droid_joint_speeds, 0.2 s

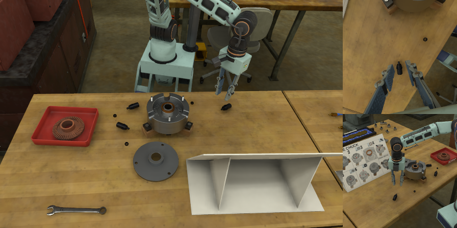R joints 12 32 75 103 -33 72 107, 356 303 984, 0 -1 -100, -59 -81 1, 34. Torso joints 274. Base. Camera 1079 175 1583, -68 -7 -73, -16 99 6

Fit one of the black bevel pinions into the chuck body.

[-0.49, 0.13, -0.45, 0.18, -0.16, -0.40, 0.90, 0.75, -0.001, 0.000, 0.000, 0.00]
